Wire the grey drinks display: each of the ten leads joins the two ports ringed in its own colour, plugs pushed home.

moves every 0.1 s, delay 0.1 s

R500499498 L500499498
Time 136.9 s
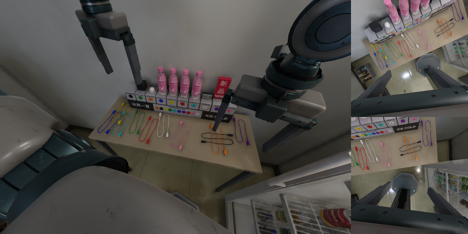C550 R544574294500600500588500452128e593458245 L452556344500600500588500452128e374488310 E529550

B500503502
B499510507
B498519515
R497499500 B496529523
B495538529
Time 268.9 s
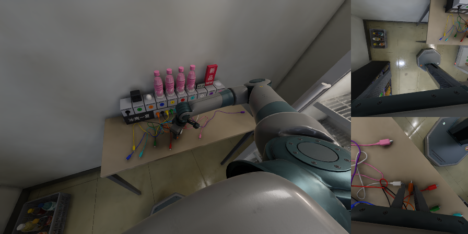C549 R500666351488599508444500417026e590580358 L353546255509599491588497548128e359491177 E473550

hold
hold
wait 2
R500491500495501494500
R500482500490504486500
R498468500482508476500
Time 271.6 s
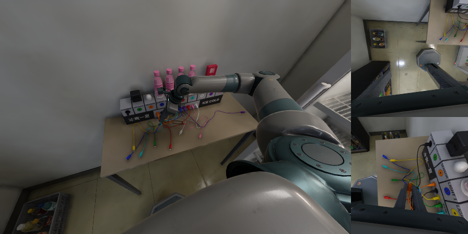C549 R475634361455589504508500600017e592572359 L353546255509599491588497548128e359491177 E473550

R479498518500555500500
R478500520500556500500
R476501524501557500500
R477505531501553501500
R478510537501545501500
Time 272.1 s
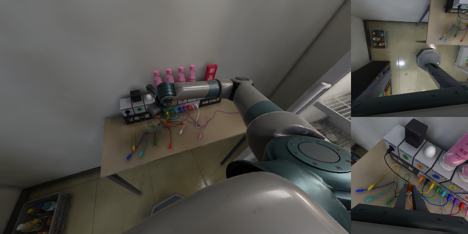C549 R466634369471589534576500565017e572581363 L353546255508599491588497548128e359491177 E473550

R483512538501533500500e454510501
R488511532500520500500e470506500
R493508523501511500500e483500501
R497505513e492501500
R499502507
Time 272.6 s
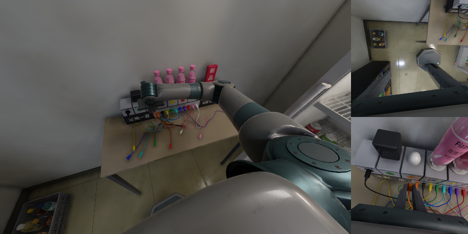C549 R460639382486589543595500532017e554586363 L353546255509599491588497548128e360491177 E473550

hold
hold
hold
hold
hold
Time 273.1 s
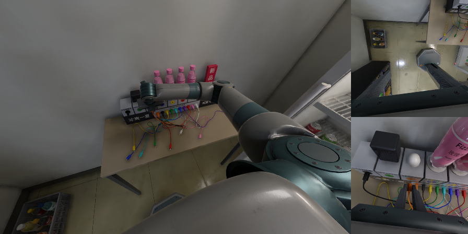C549 R459639384486589544595500532017e553586363 L353546255509599491588497548128e360491177 E473550

R502499499
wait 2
R501499501501500501500
R500499502502500501500
R500499504
R500499505
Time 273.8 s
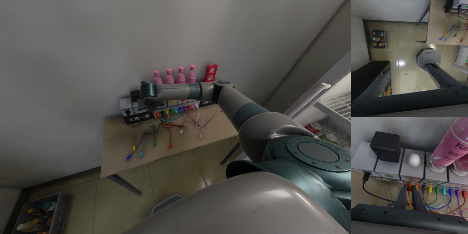C549 R459639384485588544595500532017e553586363 L353546255509599491588497548128e360491177 E473550

R499499507
R498498510
R497499512
R497499513
R497499513
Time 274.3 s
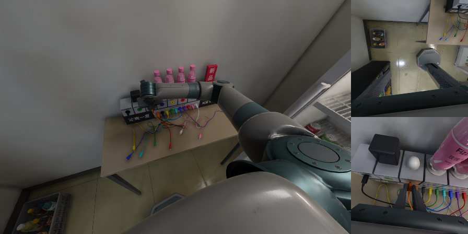C549 R458639386485588544595500532017e553586364 L353546255509599491588497548128e360491178 E473550

R497499513
hold
hold
hold
hold
R498499510
